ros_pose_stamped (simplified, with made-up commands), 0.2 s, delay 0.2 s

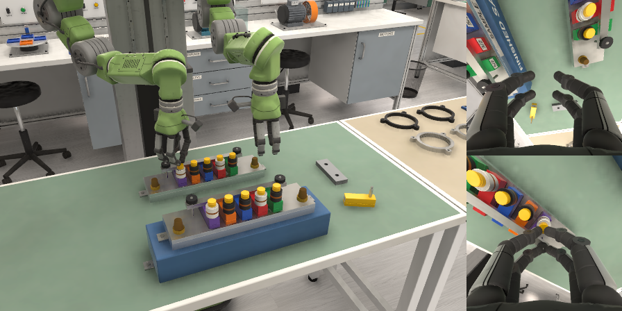R 347 -43 107, -2 -3 -100, 64 -77 1, 2, tips 18 -10 148, 18 8 146, -18 10 146, -18 -10 146. L 470 174 166, 2 6 -100, -96 29 0, 29, tips 19 22 147, 18 -23 146, -18 -22 146, -18 23 147. Base. Camera 1269 -233 680, -79 31 -52, 37 93 0
right_pose: {position: {x: 0.3471, y: -0.0425, z: 0.1068}, orientation: {x: 0.940, y: 0.342, z: -0.013, w: 0.009}}
right_gripper: {position: 0.0016}
right_thumb: {thumb_x: 0.0184, thumb_y: -0.0101, thumb_z: 0.1484}
right_index: {index_x: 0.0184, index_y: 0.0076, index_z: 0.1461}
right_middle: {middle_x: -0.0184, middle_y: 0.0100, middle_z: 0.1464}
right_ring: {ring_x: -0.0184, ring_y: -0.0100, ring_z: 0.1463}
left_pose: {position: {x: 0.4700, y: 0.1737, z: 0.1657}, orientation: {x: -0.594, y: 0.803, z: 0.019, w: 0.028}}
left_gripper: {position: 0.0292}
left_thumb: {thumb_x: 0.0190, thumb_y: 0.0224, thumb_z: 0.1466}
left_index: {index_x: 0.0184, index_y: -0.0228, index_z: 0.1461}
left_middle: {middle_x: -0.0184, middle_y: -0.0225, middle_z: 0.1464}
left_ring: {ring_x: -0.0184, ring_y: 0.0227, ring_z: 0.1466}
base: {forward: 0.0000, left: 0.0000, turn_left: 0.000}

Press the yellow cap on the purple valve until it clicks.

right_pose: {position: {x: 0.3472, y: -0.0408, z: 0.1269}, orientation: {x: 0.939, y: 0.343, z: -0.034, w: 0.011}}
right_gripper: {position: 0.0077}
right_thumb: {thumb_x: 0.0186, thumb_y: -0.0093, thumb_z: 0.1442}
right_index: {index_x: 0.0184, index_y: 0.0135, index_z: 0.1470}
right_middle: {middle_x: -0.0184, middle_y: 0.0094, middle_z: 0.1461}
right_ring: {ring_x: -0.0184, ring_y: -0.0099, ring_z: 0.1464}
left_pose: {position: {x: 0.4725, y: 0.1746, z: 0.1649}, orientation: {x: -0.594, y: 0.803, z: 0.019, w: 0.027}}
left_gripper: {position: 0.0290}
left_thumb: {thumb_x: 0.0189, thumb_y: 0.0225, thumb_z: 0.1466}
left_index: {index_x: 0.0184, index_y: -0.0225, index_z: 0.1461}
left_middle: {middle_x: -0.0184, middle_y: -0.0226, middle_z: 0.1463}
left_ring: {ring_x: -0.0184, ring_y: 0.0229, ring_z: 0.1469}
base: {forward: 0.0000, left: 0.0002, turn_left: 0.000}
